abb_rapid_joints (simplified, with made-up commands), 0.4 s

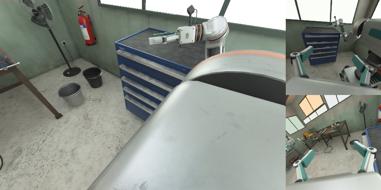R joints 1 39 67 125 -110 103 -42, 428 -522 297, 86 47 -18, 43 -88 -22, 144. L joints 68 36 -38 91 -78 98 -90, 532 91 303, -28 -93 -24, -94 32 -11, 144. Torso joints 228. Camera 127 -64 495, 42 -55 -72, -79 -61 0
T_ROB_R: MoveAbsJ [0.8,38.9,67.4,125.1,-109.7,102.7,-42.0], v10, fine, tool0;
T_ROB_R: g_MoveTo 143.9;
T_ROB_L: MoveAbsJ [68.3,36.0,-37.9,91.0,-78.3,97.5,-90.3], v10, fine, tool0;
T_ROB_L: g_MoveTo 144.0;
Set_torso [228.1];

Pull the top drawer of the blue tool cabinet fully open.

T_ROB_R: MoveAbsJ [2.6,17.4,65.7,134.4,-115.9,92.7,-33.3], v300, fine, tool0;
